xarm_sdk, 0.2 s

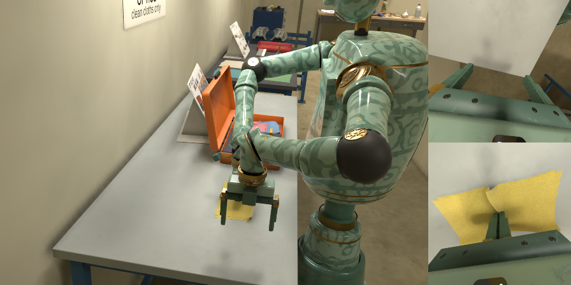R 337 39 14, 0 0 -100, 5 -100 0, 2. L 278 360 139, 0 0 -100, -100 -4 0, 110. Base. Camera 225 1215 726, 16 -90 -40, -98 -19 5
right.set_servo_cartesian([336.9, 39.5, 13.8, -180.0, 0.0, 2.9])
right.set_gripper_position(19)
left.set_servo_cartesian([277.7, 360.5, 139.0, 180.0, -0.2, -87.5])
left.set_gripper_position(849)
base.move(0.0, 0.0, 0.0)

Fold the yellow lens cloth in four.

right.set_servo_cartesian([336.6, 39.1, 23.2, -180.0, 0.1, 2.8])
right.set_gripper_position(46)
left.set_servo_cartesian([278.1, 360.6, 138.9, 180.0, -0.2, -87.5])
left.set_gripper_position(850)
base.move(0.0, 0.3, 0.0)
